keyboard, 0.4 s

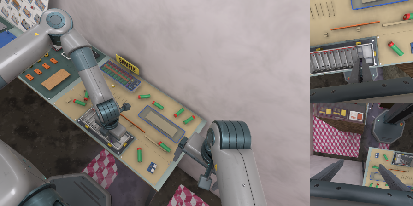R 185 646 169, 0 100 0, -80 0 60, 128. L -103 913 372, 0 100 0, 80 0 -61, 7. Base. Camera 949, 8 84 53, 100 -9 0

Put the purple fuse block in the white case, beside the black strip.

L> z10
